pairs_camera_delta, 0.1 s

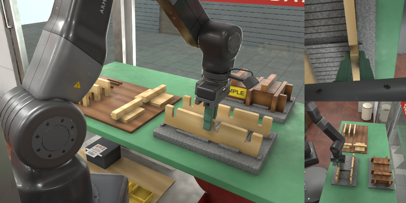R 151 59 725, -3 90 44, -57 34 -75, 11. Base. Camera 431, 1 -91 -42

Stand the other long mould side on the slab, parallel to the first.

position x=+0 y=+3 z=+2 rotation rx=-0.7 ry=+0.4 rz=-0.8 grip=-11 | base forward=+0 left=+0 turn_left=+0.0
